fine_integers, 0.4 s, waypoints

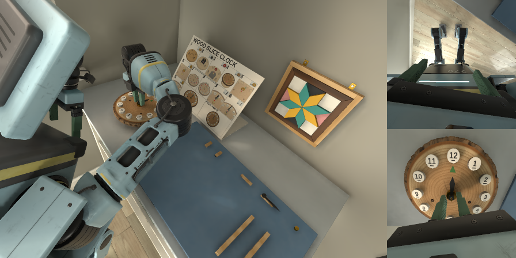R 588 -64 75, 0 0 -100, -19 -98 0, 24. L 284 -26 176, -38 1 -93, -22 -97 8, 110. Base. Camera 62 -487 624, 66 20 -73, 41 -91 12
58798,-6369,7529,-31228,2974,-2,2444,28420,-2565,17621,30295,-3535,-5972,11000,0,0,0

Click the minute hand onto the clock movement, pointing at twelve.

58039,-9431,10886,-31093,4194,11,2844,28427,-2563,17608,30295,-3535,-5977,11000,-3,-12,-2
